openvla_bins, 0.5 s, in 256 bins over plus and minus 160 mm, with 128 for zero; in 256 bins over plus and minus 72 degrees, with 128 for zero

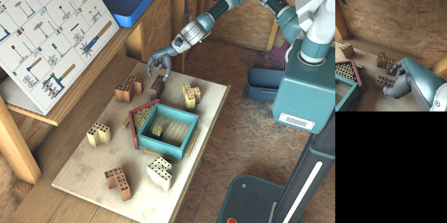R -40 -141 1390, -17 91 38, -93 -28 25, 29, tips 15 16 124, 15 78 125, 6 44 74, -10 41 66, -21 39 60. Base. Camera 1077, -1 -66 -75

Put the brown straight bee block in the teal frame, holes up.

129 143 145 128 128 127 78 128 128 128 128 128 128 128 128 128 128 128 128 128 128 128 128 128 128
